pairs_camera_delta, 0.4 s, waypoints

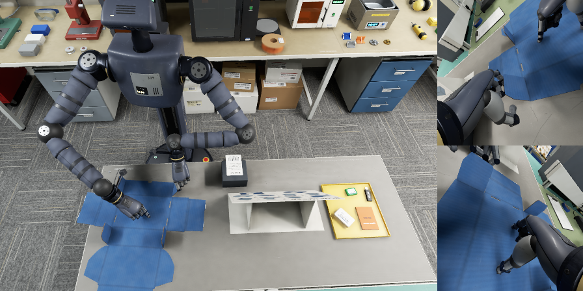R -367 304 1209, 1 57 82, 92 33 -23, 68, tips 12 -11 123, 14 99 125, 6 44 73, -10 41 65, -21 39 59. L -189 173 1257, -1 50 86, -18 -85 49, 30, tips 16 -16 107, 16 -78 108, 6 -44 75, -10 -40 66, -21 -39 59. Base. Camera 1186, 0 -56 -83

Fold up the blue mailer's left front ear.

R: position x=-2 y=+3 z=+11 rotation rx=+0.8 ry=+0.2 rz=+0.4 grip=-15 thumb thumb_x=+3 thumb_y=+5 thumb_z=+2 index index_x=+2 index_y=+1 index_z=+0 middle middle_x=+0 middle_y=+0 middle_z=-1 ring ring_x=+0 ring_y=+0 ring_z=+0 little little_x=+0 little_y=+0 little_z=+0 | L: position x=-55 y=-1 z=+5 rotation rx=+0.3 ry=+7.6 rz=+11.7 grip=-1 thumb thumb_x=+0 thumb_y=+1 thumb_z=+1 index index_x=+0 index_y=+1 index_z=+0 middle middle_x=+0 middle_y=+0 middle_z=-1 ring ring_x=+0 ring_y=+0 ring_z=-1 little little_x=+1 little_y=+0 little_z=-1
